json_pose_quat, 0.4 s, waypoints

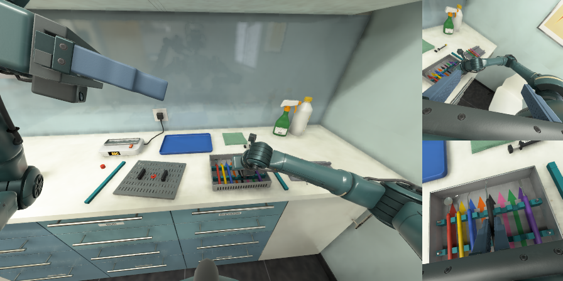R 548 -139 48, 60 4 -80, 6 -100 0, 8. L 326 73 418, 21 -89 -41, -90 -33 27, 110. Base. Head -1 34. Camera 118 -2 469, 83 -2 -55, -3 -100 0
{"right": {"position": [0.548, -0.139, 0.048], "rotation": [0.011, -0.948, -0.026, -0.316], "gripper": 0.008}, "left": {"position": [0.326, 0.073, 0.418], "rotation": [0.396, 0.728, -0.420, 0.370], "gripper": 0.110}, "base": [0.000, 0.000, 0.000], "head": [-0.026, 0.587]}

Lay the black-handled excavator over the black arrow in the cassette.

{"right": {"position": [0.546, -0.139, 0.023], "rotation": [0.010, -0.948, -0.026, -0.316], "gripper": 0.000}, "head": [-0.023, 0.585]}
